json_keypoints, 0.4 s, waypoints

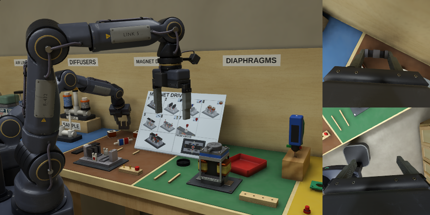R 375 -416 310, 0 0 -100, 0 -100 0, 110. L 721 429 71, 37 33 -87, 67 -74 0, 60. Base. Camera -184 -1082 499, 60 77 -20, 78 -62 -4
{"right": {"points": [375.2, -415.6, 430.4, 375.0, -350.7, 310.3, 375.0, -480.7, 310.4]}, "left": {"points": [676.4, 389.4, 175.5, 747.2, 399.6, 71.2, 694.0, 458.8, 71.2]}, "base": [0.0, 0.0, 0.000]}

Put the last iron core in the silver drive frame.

{"right": {"points": [375.0, -415.8, 430.3, 374.8, -350.8, 310.3, 374.7, -480.8, 310.3]}, "left": {"points": [642.4, 365.3, 240.7, 711.5, 367.0, 136.6, 675.4, 426.5, 136.9]}}
